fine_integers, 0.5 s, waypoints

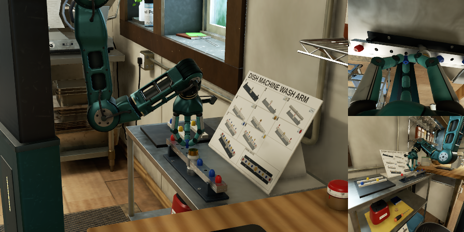R 363 -41 97, 1 1 -100, -55 -83 -1, 11, tips 0 -14 151, 12 7 152, -12 7 152. Base. Camera -440 -1240 621, 51 81 -29, 85 -53 1
36271,-4112,9701,-29965,9006,-116,1061,0,-1398,15138,1169,675,15163,-1155,667,15172,0,0,0

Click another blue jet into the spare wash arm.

36337,-4162,8146,-30006,9034,-79,714,0,561,14052,-1309,-734,13384,1335,-727,13387,-2,2,1
